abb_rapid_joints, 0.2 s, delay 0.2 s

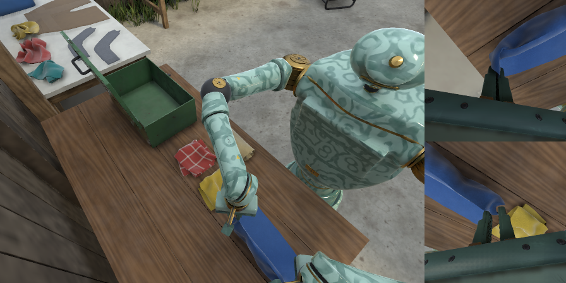R joints 111 15 -102 84 -109 97 -7, 532 -39 133, 0 0 -100, 70 -71 0, 13. L joints 107 41 -96 97 127 -105 43, 529 206 130, -1 0 -100, -71 -71 1, 2. Torso joints 255. Base. Camera 729 122 863, -36 -47 -81, -78 62 -2
T_ROB_R: MoveAbsJ [111.2,14.5,-102.5,84.0,-108.8,97.3,-6.7], vmax, fine, tool0;
T_ROB_R: g_MoveTo 12.9;
T_ROB_L: MoveAbsJ [106.7,41.4,-96.4,97.0,127.5,-105.2,43.4], vmax, fine, tool0;
T_ROB_L: g_MoveTo 2.0;
Set_torso [255.2];
Set_base [0.0,0.0,0.0];

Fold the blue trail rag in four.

T_ROB_R: MoveAbsJ [110.6,14.3,-102.8,83.0,-109.2,96.7,-7.2], vmax, fine, tool0;
T_ROB_R: g_MoveTo 6.6;
T_ROB_L: MoveAbsJ [106.0,40.6,-96.5,95.6,126.7,-105.1,42.8], vmax, fine, tool0;
T_ROB_L: g_MoveTo 0.2;
Set_base [0.0,0.2,0.0];
